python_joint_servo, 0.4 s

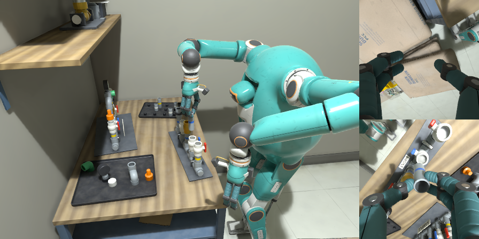R joints 103 25 -68 91 97 -96 41, 388 68 256, -1 0 -100, 68 74 -1, 13, tips 0 -14 144, 12 16 146, -12 17 146. L joints 23 111 -33 122 -80 64 -99, 304 445 143, 0 -1 -100, -59 -80 1, 48, tips 0 33 145, 12 -32 146, -12 -32 147. Torso joints 482. Base. Camera 522 987 745, -8 -87 -49, -99 10 -3
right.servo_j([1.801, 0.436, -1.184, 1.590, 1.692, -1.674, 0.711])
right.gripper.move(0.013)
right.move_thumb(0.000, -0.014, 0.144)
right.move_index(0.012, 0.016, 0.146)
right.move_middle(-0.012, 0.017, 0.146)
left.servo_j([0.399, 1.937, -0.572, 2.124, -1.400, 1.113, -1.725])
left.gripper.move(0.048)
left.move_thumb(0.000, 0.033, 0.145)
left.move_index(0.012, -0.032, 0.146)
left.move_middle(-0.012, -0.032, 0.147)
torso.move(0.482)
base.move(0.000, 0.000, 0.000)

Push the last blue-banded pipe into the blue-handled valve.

right.servo_j([1.796, 0.395, -1.195, 1.567, 1.671, -1.654, 0.719])
right.gripper.move(0.000)
right.move_thumb(0.000, 0.012, 0.130)
right.move_index(0.012, -0.008, 0.135)
right.move_middle(-0.012, -0.008, 0.135)
left.servo_j([0.399, 1.938, -0.573, 2.124, -1.399, 1.111, -1.726])
